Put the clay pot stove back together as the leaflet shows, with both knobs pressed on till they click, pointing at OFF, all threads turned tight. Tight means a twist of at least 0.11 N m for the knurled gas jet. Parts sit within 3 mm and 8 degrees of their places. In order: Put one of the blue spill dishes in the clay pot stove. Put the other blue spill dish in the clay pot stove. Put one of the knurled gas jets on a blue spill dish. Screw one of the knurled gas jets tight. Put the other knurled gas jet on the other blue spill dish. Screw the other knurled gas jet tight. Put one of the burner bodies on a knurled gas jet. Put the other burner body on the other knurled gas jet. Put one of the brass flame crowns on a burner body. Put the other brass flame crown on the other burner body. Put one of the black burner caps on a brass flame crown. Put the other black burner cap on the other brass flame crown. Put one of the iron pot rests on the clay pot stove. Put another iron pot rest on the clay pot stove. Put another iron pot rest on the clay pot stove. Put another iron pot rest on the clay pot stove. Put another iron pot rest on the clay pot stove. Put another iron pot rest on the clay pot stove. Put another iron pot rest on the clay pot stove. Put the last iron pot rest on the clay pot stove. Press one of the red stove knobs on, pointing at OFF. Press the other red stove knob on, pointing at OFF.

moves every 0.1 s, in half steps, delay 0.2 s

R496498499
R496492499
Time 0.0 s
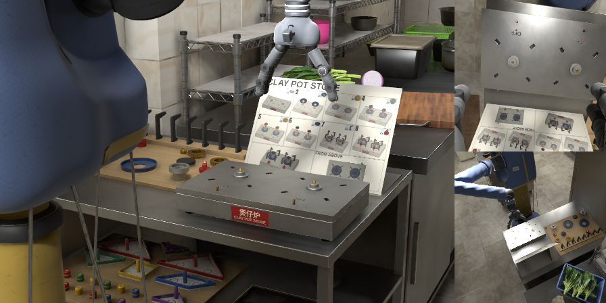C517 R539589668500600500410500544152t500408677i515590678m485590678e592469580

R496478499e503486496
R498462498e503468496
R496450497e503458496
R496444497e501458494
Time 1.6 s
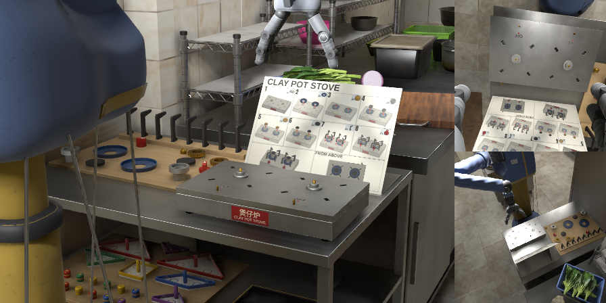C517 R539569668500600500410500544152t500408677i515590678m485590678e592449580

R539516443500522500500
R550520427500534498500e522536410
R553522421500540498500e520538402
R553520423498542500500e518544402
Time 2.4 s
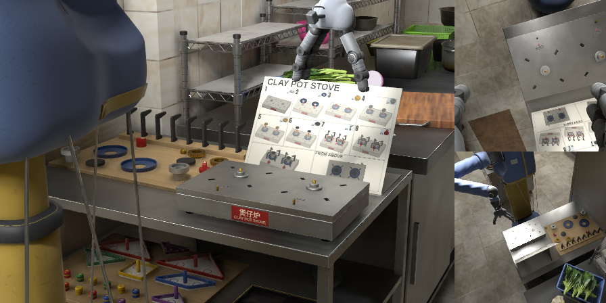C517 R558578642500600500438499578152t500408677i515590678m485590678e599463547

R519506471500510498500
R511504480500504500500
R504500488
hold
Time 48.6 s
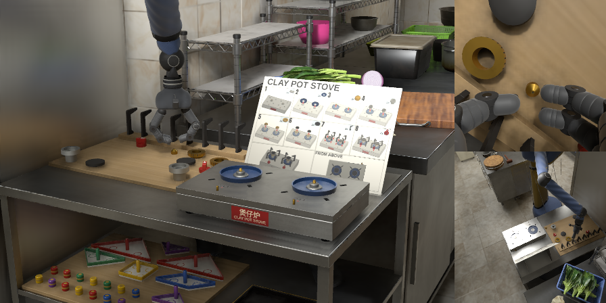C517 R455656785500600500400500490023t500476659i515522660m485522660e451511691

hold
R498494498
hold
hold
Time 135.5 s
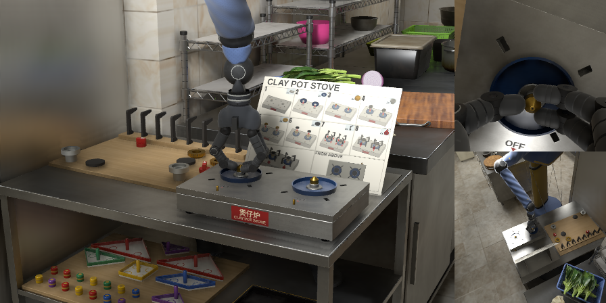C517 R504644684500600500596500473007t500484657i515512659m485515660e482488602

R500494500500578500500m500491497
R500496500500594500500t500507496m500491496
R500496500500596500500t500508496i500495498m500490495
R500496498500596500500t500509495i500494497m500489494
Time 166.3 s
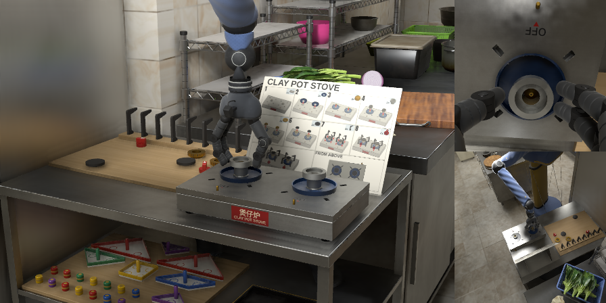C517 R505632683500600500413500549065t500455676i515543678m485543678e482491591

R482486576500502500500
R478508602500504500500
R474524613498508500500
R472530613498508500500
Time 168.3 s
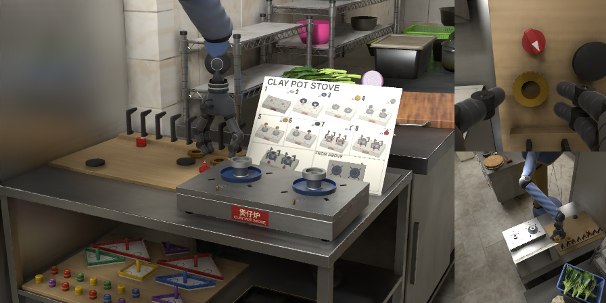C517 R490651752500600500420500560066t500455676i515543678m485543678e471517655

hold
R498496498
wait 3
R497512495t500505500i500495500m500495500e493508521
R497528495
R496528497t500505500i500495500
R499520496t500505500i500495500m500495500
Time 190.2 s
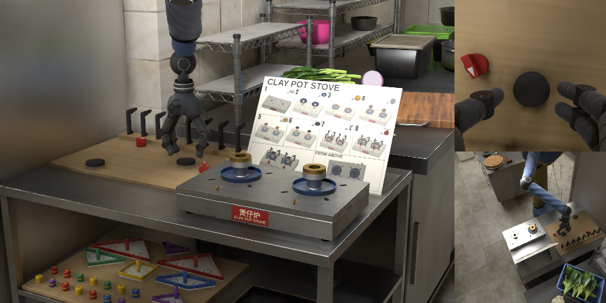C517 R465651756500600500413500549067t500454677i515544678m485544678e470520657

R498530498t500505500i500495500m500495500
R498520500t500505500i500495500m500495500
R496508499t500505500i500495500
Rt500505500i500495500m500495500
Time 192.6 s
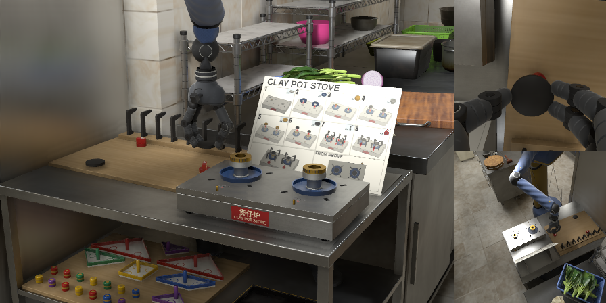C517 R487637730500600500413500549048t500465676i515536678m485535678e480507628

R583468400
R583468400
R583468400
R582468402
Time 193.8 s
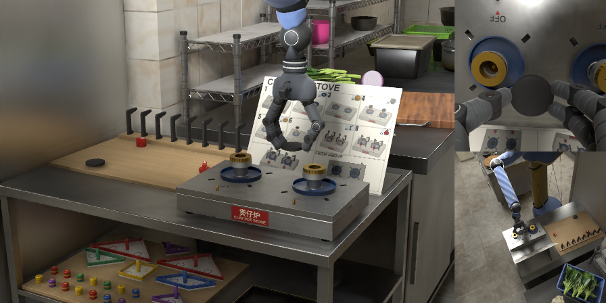C517 R542622667500600500413500550048t500465676i515536678m485535678e481487587

R523516469
R511520481498500498500
R501516492
R498508498
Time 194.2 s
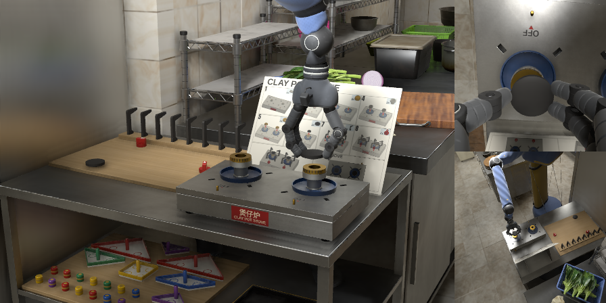C517 R550625658500600500413500550048t500465676i515536678m485535678e481487588

R496502499
hold
hold
hold
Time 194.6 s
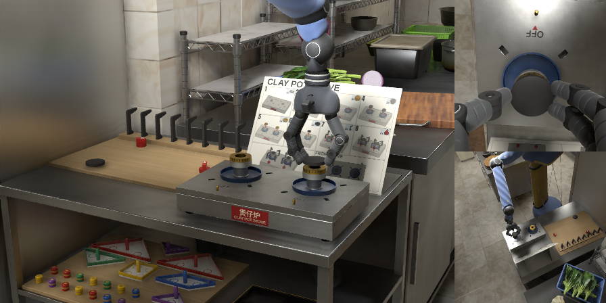C517 R550628658500600499413501550048t500465676i515536678m485535678e481488588

hold
hold
R496496499
hold
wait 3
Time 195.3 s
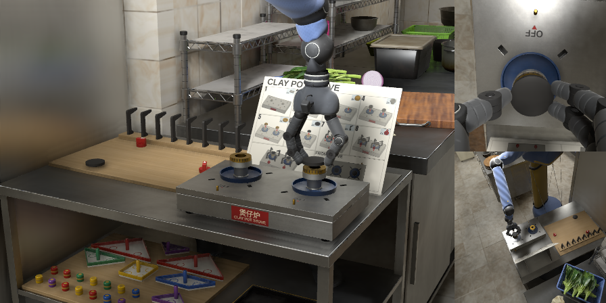C517 R550628658500600499413501550048t500465676i515536678m485535678e481488588

R499496496
R499498496
R498502498
R498506500
R496508497
R496506497
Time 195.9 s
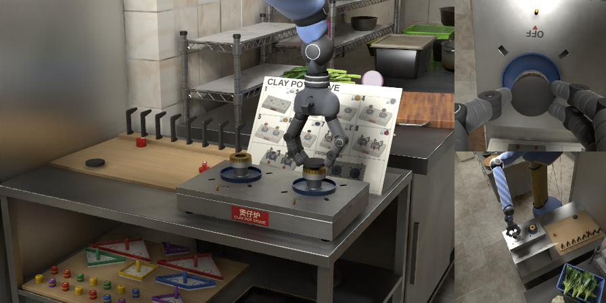C517 R550630658500600499413501550048t500465676i515536678m485535678e482488589

R496506497
R496504497
R498494498
hold
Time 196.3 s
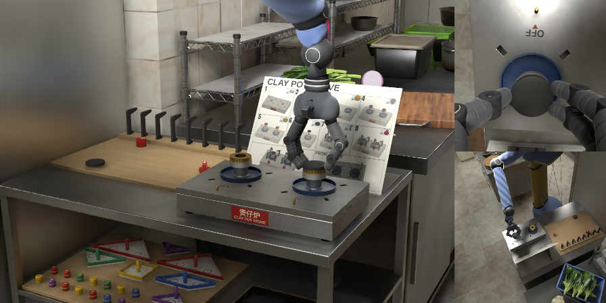C517 R550630658500600500413500550048t500465676i515536678m485535678e482489590

hold
hold
hold
hold
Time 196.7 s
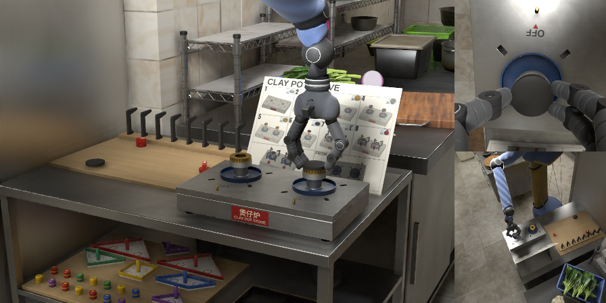C517 R550630658500600500413500550048t500465676i515536678m485535678e482489589

Rt500511498i500491499m500491498
R496498499t500500499i500499500m500499500
Rt500499500i500501500m500501500
Rt500498500i500503500m500503500
Rt500498500i500504500m500504500
Rt500493500i500507500m500508500
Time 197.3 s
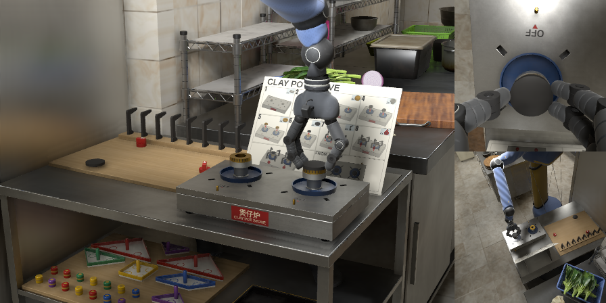C517 R550631658500600499413500550053t500462676i515538678m485537678e482489590

Rt500492500i500505500m500506500
Rt500495500
hold
hold
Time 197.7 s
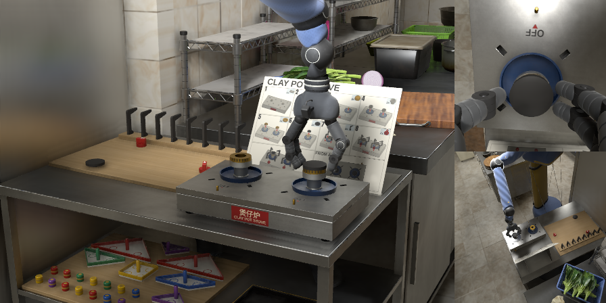C517 R550631658500600499413501550066t500455676i515543678m485543678e482489590

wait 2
R496472497t500499500i500501500m500501500
R489450502
R465446519
R435458538i500501500
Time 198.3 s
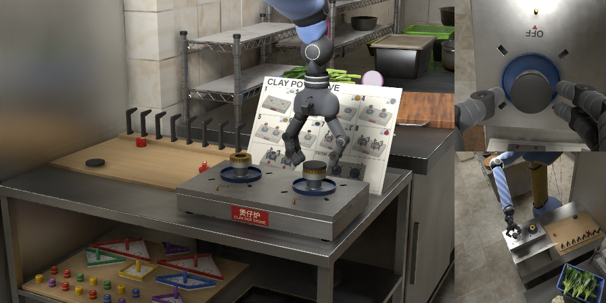C517 R550626658501600500413501550067t500454676i515543678m485544678e481487587

R408476556
R392494568
R385506573
R386510571
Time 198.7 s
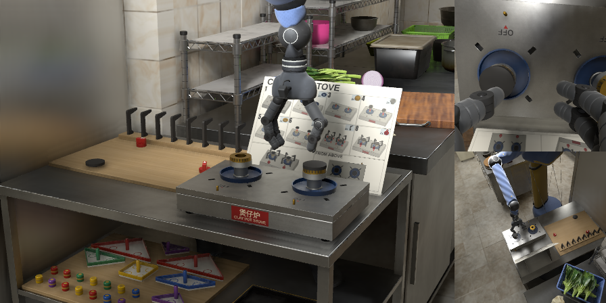C517 R532620669501600500413501550067t500454676i515544678m485544678e481485585

R386512571e507528535
R386510569e506530539
R386510571e505528547
R386512569
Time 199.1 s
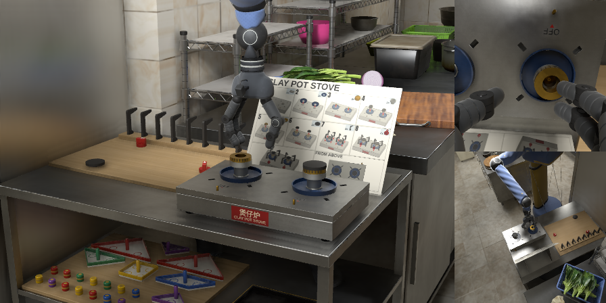C517 R507623685501600499413501550067t500454676i515544678m485544678e482489591

R386512571
R388510571
R386512569
R386510569
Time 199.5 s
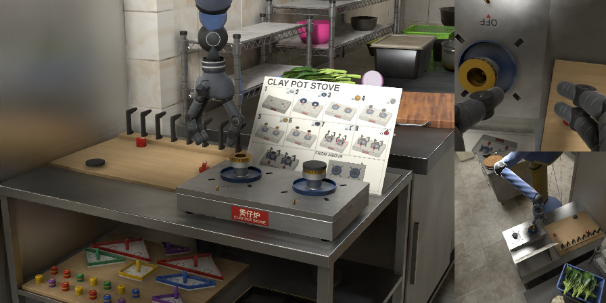C517 R480627703501600499413501550067t500454676i515544678m485544678e482495603

R386510569
R386510571
R386512571e488538589
R386512569e483536595
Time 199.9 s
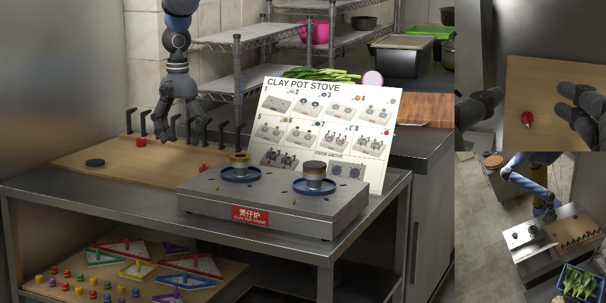C517 R455630718500600499413501550067t500454676i515544678m485544678e481504619

R386510571e479538596
R386510569
R388510571
R388512569
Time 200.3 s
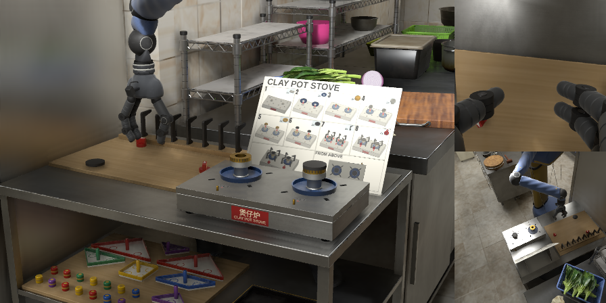C517 R431633734500600499413501550067t500454676i515544678m485544678e477512641

R388514569
R390520566e452534600
R402530559e453516594
R419536550e457512578
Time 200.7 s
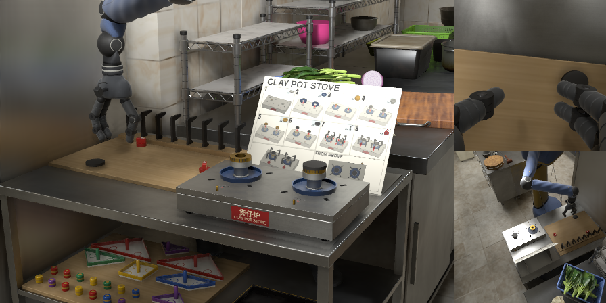C517 R410637747500600499413501550067t500454676i515544678m485544678e467521663

R442544533
R463548518
R483540507
R494526501
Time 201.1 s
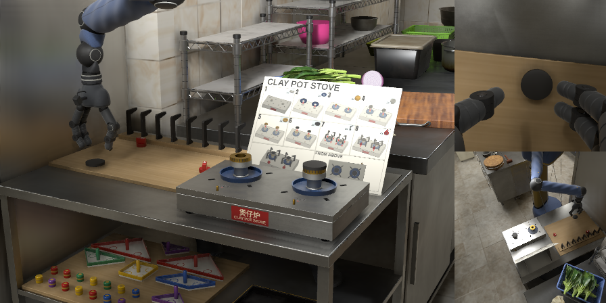C517 R397647756500600499413501550067t500454676i515544678m485544678e458525677

R496512499
hold
hold
hold
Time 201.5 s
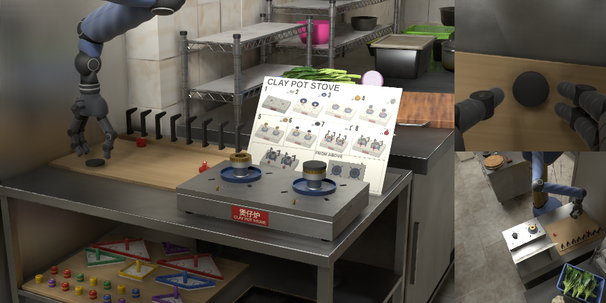C517 R396651757500600499413500550067t500454676i515544678m485544678e457527678

hold
hold
R500496498
R501496496
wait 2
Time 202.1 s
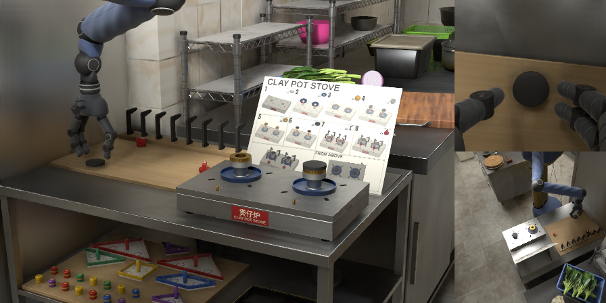C517 R396651756500600499413500550067t500454676i515544678m485544678e458527677

hold
R496516499t500505500i500495500m500495500
R496532499
R498532500t500505500i500495500
R500522500t500505500i500495500m500495500
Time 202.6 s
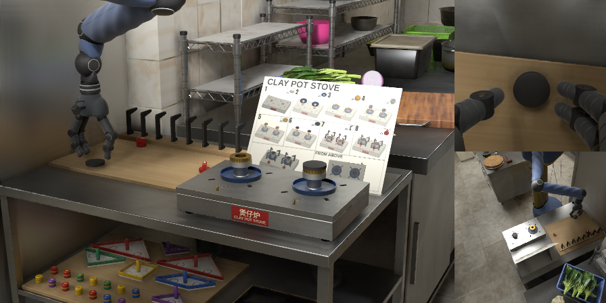C517 R396655756500600499413500550061t500457676i515541678m485541678e457529678

R498510498t500505500i500495500m500495500
Rt500505500i500495500m500495500
Rt500499500i500495500m500495500
Rt500499500i500495500
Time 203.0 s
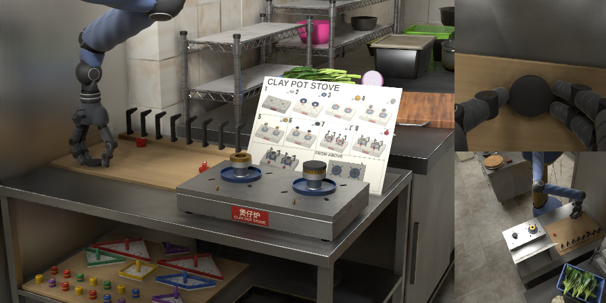C517 R396658757500600499413500550053t500461677i515537678m485538678e456531678

Ri500500499m500495500
R501500496t500509498i500495499m500496499
R501500496t500518496i500489498m500490498
Rt500524493i500483496m500484496
Rt500521494m500483496
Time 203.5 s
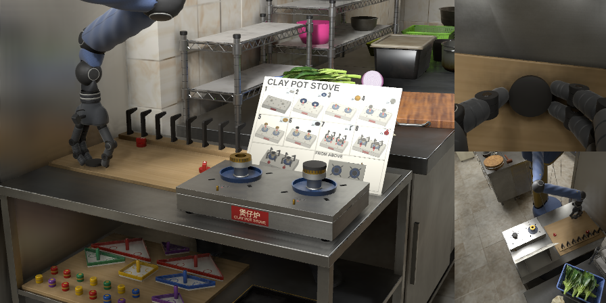C517 R396658757500600500413500550051t500462676i515535678m485536678e456531677

Rt500521494i500481495m500482495
hold
Rm500482496
R503498496
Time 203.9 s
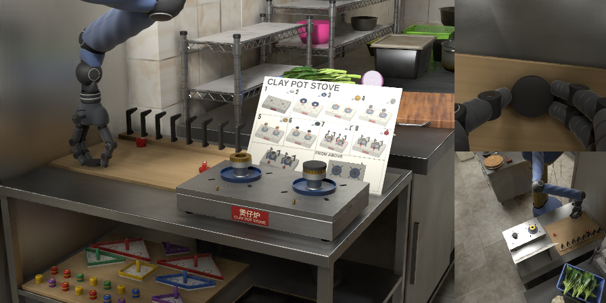C517 R396658757500600500413500550048t500465676i515535678m485536678e456531677

R514488486
R532478475
R561466457
R584460440e553458423
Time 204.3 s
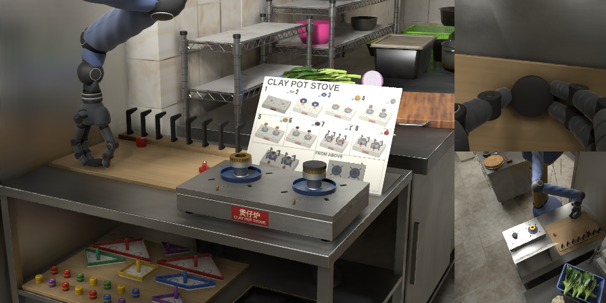C517 R401656753500600500413500550048t500464676i515535678m485535678e459529674

R598458430e554454411
R600458429e551454405
R600460429500500500500e546456404
R600458429e539456405
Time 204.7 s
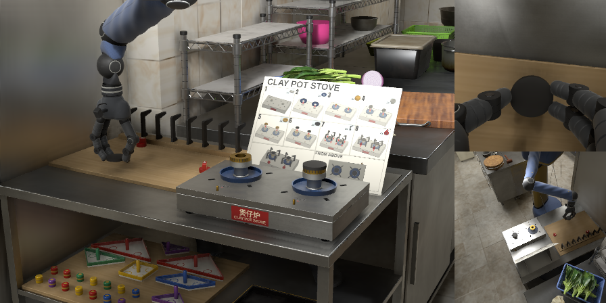C517 R423648739500600500413500550048t500464676i515535678m485535678e470520655

R600458429
R602458429
R602460429
R602458429
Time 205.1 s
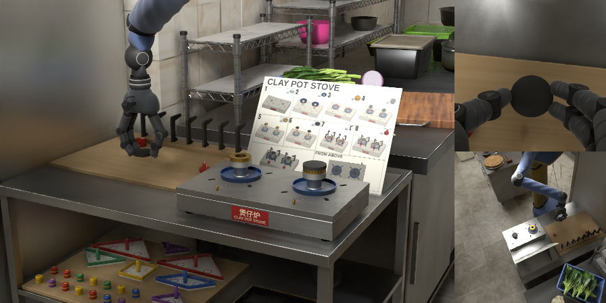C517 R445639723500600500413500550048t500464676i515535678m485535678e479510634

R602460429
R601460427
R603458427
R602458429
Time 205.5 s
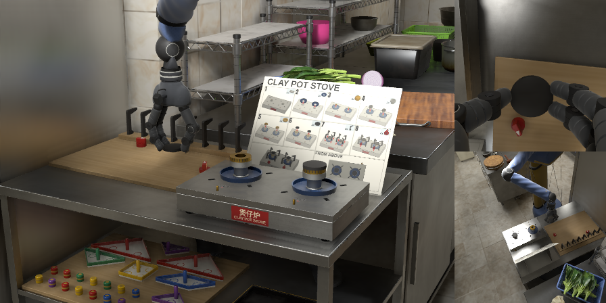C517 R468632708500600500413500549048t500464676i515535678m485535678e482500613

R600460431
R598462430
R591468435e498482449
R580478444e496490459
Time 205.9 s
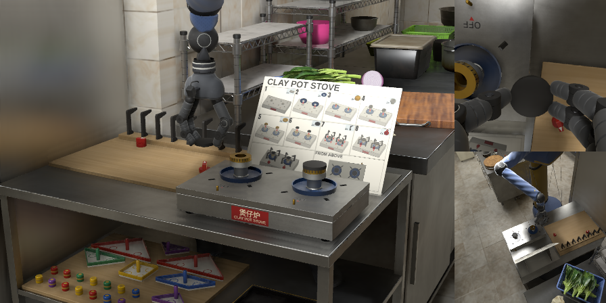C517 R490624693500600500413500550048t500464676i515535678m485535678e482492597

R566492454
R551504461
R530512476
R512516488
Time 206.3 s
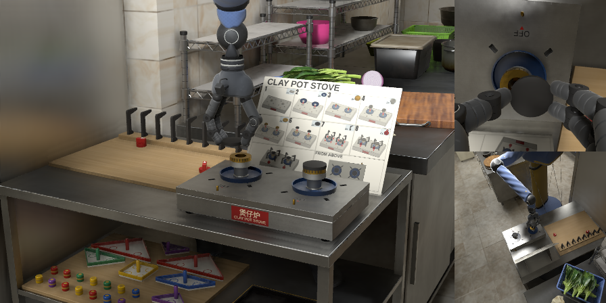C517 R504624684500600500413500550048t500464676i515535678m485535678e482489589

R503516494
R498510498
R496504497
hold
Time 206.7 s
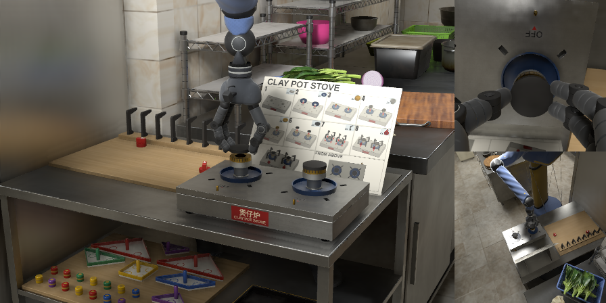C517 R505628683500600500413500550048t500464676i515535678m485535678e482490590

R498494498
hold
hold
hold
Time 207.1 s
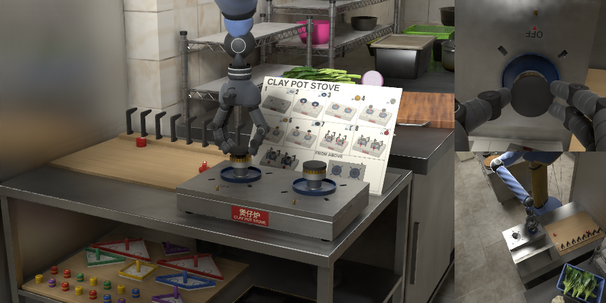C517 R505628683500600500413500550048t500464676i515535678m485535678e482490590

R496496499
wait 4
R498496498
R499500496
R499504496
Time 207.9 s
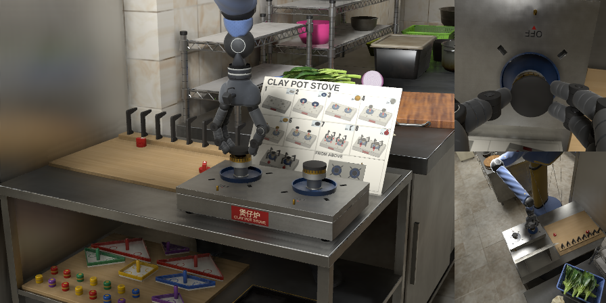C517 R505628683500600500413500550048t500464676i515535678m485535678e482490590

R498506498
R498506500
R498506500
R496506497
